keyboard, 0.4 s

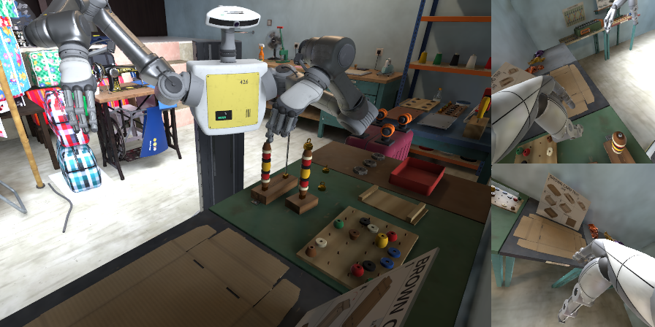R -383 227 696, 0 100 0, 34 0 -94, 104, tips 9 -10 133, 25 112 135, 7 113 135, -11 113 131. L 85 258 687, -21 96 18, 66 0 75, 23, tips 14 -23 134, 16 -78 135, 7 -47 80, -11 -43 71. Base. Camera 1305, 1 44 90, 100 -1 0

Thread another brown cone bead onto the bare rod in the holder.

L> d68 f47 s36 i1 q10 j1 x1
